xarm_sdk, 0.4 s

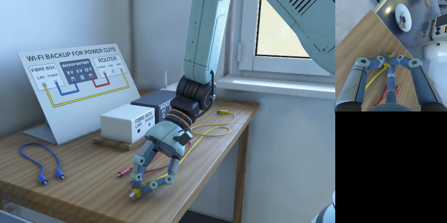R 368 -19 808, 30 68 -67, 93 -4 37, 7, tips 0 -15 145, 5 3 141, -12 7 145. Base. Camera 130 499 1144, 31 -91 -29, -95 -32 0
arm.set_servo_cartesian([368.2, -18.8, 808.2, 151.4, -39.9, 106.6])
arm.set_gripper_position(42)
arm.move_thumb(0.0, -14.7, 145.0)
arm.move_index(5.4, 2.6, 141.4)
arm.move_middle(-11.7, 7.2, 144.7)
base.move(0.0, 0.0, 0.0)

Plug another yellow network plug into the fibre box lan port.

arm.set_servo_cartesian([368.5, -19.1, 817.2, 151.4, -40.0, 106.6])
arm.set_gripper_position(0)
arm.move_thumb(0.0, -3.0, 139.3)
arm.move_index(0.7, -1.9, 137.6)
arm.move_middle(0.6, -3.5, 136.5)
